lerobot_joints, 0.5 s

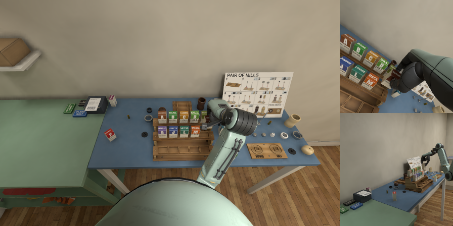R joints 31 17 133 28 -107 -18, 549 -149 246, 19 2 -98, 98 9 19, 13, tips 20 33 149, 20 78 150, 8 54 75, -13 52 68. Torso joints 693. Base. Head 5 50. Camera 107 5 808, 64 5 -77, 8 -100 0
{"j1.pos": 31.0, "j2.pos": 17.1, "j3.pos": 133.3, "j4.pos": 27.8, "j5.pos": -106.7, "j6.pos": -17.5, "grip.pos": 12, "thumb_x.pos": 19.9, "thumb_y.pos": 33.4, "thumb_z.pos": 148.6, "index_x.pos": 20.5, "index_y.pos": 77.7, "index_z.pos": 149.9, "middle_x.pos": 8.4, "middle_y.pos": 54.2, "middle_z.pos": 75.4, "ring_x.pos": -13.3, "ring_y.pos": 52.1, "ring_z.pos": 67.6, "t1.pos": 693.0, "forward.pos": 0.0, "left.pos": 0.0, "turn_left.pos": 0.0, "pan.pos": 4.6, "tilt.pos": 50.3}

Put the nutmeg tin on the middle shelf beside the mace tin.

{"j1.pos": 30.9, "j2.pos": 9.0, "j3.pos": 129.3, "j4.pos": 26.2, "j5.pos": -95.9, "j6.pos": -23.1, "grip.pos": 0, "thumb_x.pos": 21.0, "thumb_y.pos": 43.5, "thumb_z.pos": 146.6, "index_x.pos": 22.5, "index_y.pos": 67.6, "index_z.pos": 147.9, "middle_x.pos": 8.4, "middle_y.pos": 53.6, "middle_z.pos": 75.6, "ring_x.pos": -13.3, "ring_y.pos": 51.5, "ring_z.pos": 67.5, "t1.pos": 693.0, "forward.pos": 0.0, "left.pos": 0.0, "turn_left.pos": 0.0, "pan.pos": 4.6, "tilt.pos": 50.3}
